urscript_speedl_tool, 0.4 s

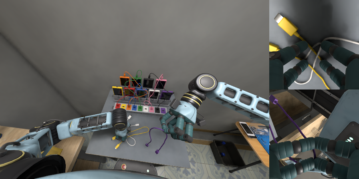R 108 332 81, -59 47 -66, 14 -74 -66, 0, tips 19 -4 106, 19 5 107, -19 6 109, -19 -5 108. L -67 603 170, 0 100 -1, 32 1 95, 19, tips 19 18 131, 19 -18 131, -19 -18 131, -19 18 131. Base. Camera 622, 0 75 67, 100 0 0

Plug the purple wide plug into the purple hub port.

speedl(in_tool([-0.005, 0.002, 0.019, -0.05, 0.02, 0.01]), a=5) # right
rq_move(255) # right
set_thumb([0.000, 0.000, 0.000]) # right
set_index([0.000, 0.000, 0.000]) # right
set_middle([0.000, 0.000, 0.000]) # right
set_ring([0.000, 0.000, 0.000]) # right
speedl(in_tool([0.001, 0.000, 0.000, 0.00, 0.00, 0.00]), a=5) # left
rq_move(211) # left
set_thumb([0.000, 0.000, 0.000]) # left
set_index([0.000, 0.000, 0.000]) # left
set_middle([0.000, 0.000, 0.000]) # left
set_ring([0.000, 0.000, 0.000]) # left
set_base([0.000, 0.000, 0.000])
